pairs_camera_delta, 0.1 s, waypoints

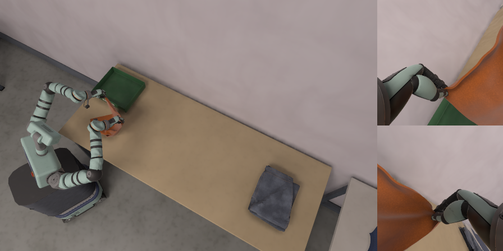R -460 -25 1816, 33 20 92, 76 -64 -14, 0, tips 14 33 105, 18 44 106, 3 43 106. L -600 -210 1906, 33 20 92, -76 64 13, 0, tips 11 -31 105, 18 -41 105, 4 -37 105. Base. Camera 2741, 2 -44 -90

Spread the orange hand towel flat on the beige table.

R: position x=+2 y=-3 z=-36 rotation rx=+1.8 ry=+3.9 rz=+1.5 thumb thumb_x=+2 thumb_y=+35 thumb_z=-19 index index_x=-2 index_y=-23 index_z=-12 middle middle_x=+1 middle_y=-12 middle_z=-7 | L: position x=+14 y=-8 z=-32 rotation rx=+0.3 ry=+0.7 rz=+0.1 thumb thumb_x=+5 thumb_y=-31 thumb_z=-17 index index_x=-2 index_y=+20 index_z=-11 middle middle_x=+1 middle_y=+10 middle_z=-6 | base forward=+0 left=+1 turn_left=+0.0
